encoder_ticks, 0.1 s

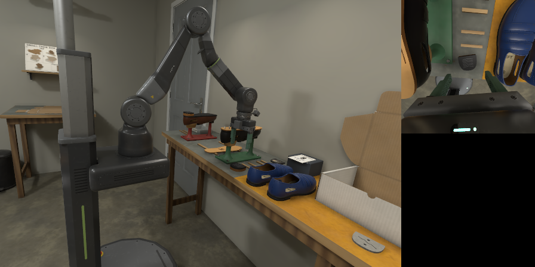R joints 15 39 92 0 49 -23, 495 -185 129, 0 0 -100, 14 -99 0, 80. Torso joints 500. Base. Camera -184 -858 394, 54 81 -24, 84 -54 8
2219,2488,3100,2049,2606,1786,80,500,0,0,2048

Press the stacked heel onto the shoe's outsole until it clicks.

2220,2552,3117,2052,2522,1762,80,500,0,0,2048
